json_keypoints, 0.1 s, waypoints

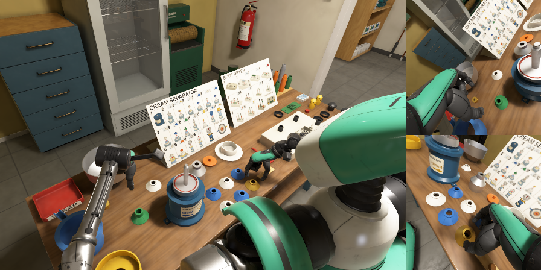R 471 -103 789, -20 17 -96, 64 77 0, 31, tips 15 15 124, 15 79 125, 6 43 75, -10 40 66, -21 39 59. L 459 394 981, 0 0 -100, -99 14 0, 36, tips 15 -11 125, 15 -82 125, 6 -43 74, -10 -40 66, -22 -39 60. Camera -80 401 1586, 70 -31 -64, -36 -93 6
{"right": {"points": [496.0, -124.0, 904.5, 455.0, -123.1, 788.9, 488.0, -83.9, 788.8], "thumb": [14.8, 14.7, 124.1], "index": [14.8, 78.6, 125.2], "middle": [6.2, 43.3, 74.5], "ring": [-10.2, 39.8, 65.7], "little": [-21.1, 39.1, 59.2]}, "left": {"points": [458.9, 394.6, 1100.7, 431.4, 398.2, 980.6, 487.1, 390.3, 980.7], "thumb": [15.0, -11.5, 124.5], "index": [15.5, -82.1, 125.2], "middle": [6.1, -43.5, 74.1], "ring": [-9.7, -40.0, 66.3], "little": [-21.6, -38.8, 60.0]}}

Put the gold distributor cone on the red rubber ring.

{"right": {"points": [496.5, -123.1, 887.4, 459.9, -116.9, 771.7, 484.4, -87.8, 771.8], "thumb": [14.8, 24.9, 124.0], "index": [14.8, 69.8, 125.1], "middle": [6.2, 43.1, 74.0], "ring": [-10.3, 39.6, 64.6], "little": [-21.4, 39.1, 58.4]}, "left": {"points": [458.9, 395.3, 1100.3, 431.5, 398.7, 980.2, 487.2, 390.3, 980.5], "thumb": [15.1, -11.4, 124.5], "index": [15.5, -82.8, 125.1], "middle": [6.1, -43.5, 74.2], "ring": [-9.7, -40.0, 66.7], "little": [-21.3, -38.8, 59.5]}}
